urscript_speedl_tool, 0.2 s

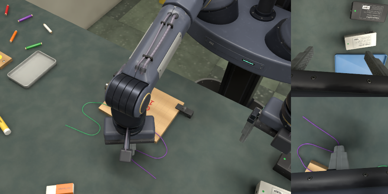R -23 670 346, 0 100 0, -100 0 -5, 0. L 265 531 272, 0 100 0, 79 0 -62, 110. Camera 684, 2 79 61, 100 -2 0

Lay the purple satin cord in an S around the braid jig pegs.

speedl(in_tool([-0.010, -0.009, -0.056, 0.01, -0.01, -0.26]), a=5) # right
rq_move(255) # right
speedl(in_tool([0.000, 0.000, 0.000, 0.00, 0.00, 0.00]), a=5) # left
rq_move(0) # left
